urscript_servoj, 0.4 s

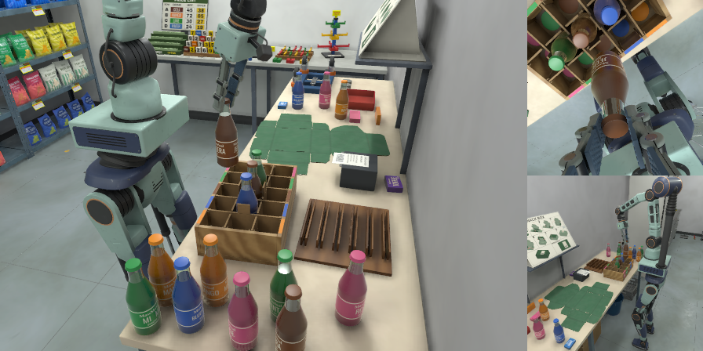R joints 15 5 2 117 2 78 6, 309 -58 354, -32 11 -94, -34 -94 1, 26. Torso joints 443. Base. Camera 617 -853 655, -22 83 -52, 97 26 0
servoj([0.2676, 0.0865, 0.0333, 2.0423, 0.0311, 1.3598, 0.1033])
rq_move(206)
set_torso([0.443])
set_base([0.000, 0.000, 0.0000])

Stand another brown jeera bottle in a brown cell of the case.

servoj([0.2609, 0.1271, 0.0363, 2.1092, 0.0380, 1.2548, 0.1082])
rq_move(230)
